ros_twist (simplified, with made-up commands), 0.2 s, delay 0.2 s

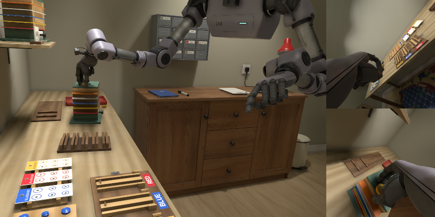R 573 -428 189, -1 -1 -100, -7 -100 1, 38, tips 16 19 124, 23 72 125, 5 73 125, -11 40 63, -27 38 57. L 472 388 220, 43 30 -85, -90 25 -36, 0, tips 32 -78 94, 26 -110 121, 5 -40 64, -11 -38 59, -27 -36 54. Base. Camera 1123 659 396, -68 -69 -26, -72 69 5

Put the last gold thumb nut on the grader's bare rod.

right_twist: {linear: {x: -0.025, y: -0.021, z: 0.152}, angular: {x: -0.13, y: -0.12, z: -0.04}}
right_gripper: {position: 0.040}
right_thumb: {thumb_x: 0.001, thumb_y: -0.006, thumb_z: 0.001}
right_index: {index_x: 0.000, index_y: 0.000, index_z: 0.000}
right_middle: {middle_x: 0.000, middle_y: 0.000, middle_z: 0.000}
right_ring: {ring_x: 0.000, ring_y: 0.000, ring_z: 0.000}
right_little: {little_x: 0.001, little_y: 0.002, little_z: 0.005}
left_twist: {linear: {x: 0.000, y: 0.000, z: 0.000}, angular: {x: 0.00, y: 0.00, z: 0.00}}
left_gripper: {position: 0.000}
left_thumb: {thumb_x: 0.000, thumb_y: 0.000, thumb_z: 0.000}
left_index: {index_x: 0.000, index_y: 0.000, index_z: 0.000}
left_middle: {middle_x: 0.000, middle_y: 0.000, middle_z: 0.000}
left_ring: {ring_x: 0.000, ring_y: 0.000, ring_z: 0.000}
left_little: {little_x: 0.000, little_y: 0.000, little_z: 0.000}
cmd_vel: {linear: {x: 0.000, y: 0.000}, angular: {z: 0.00}}
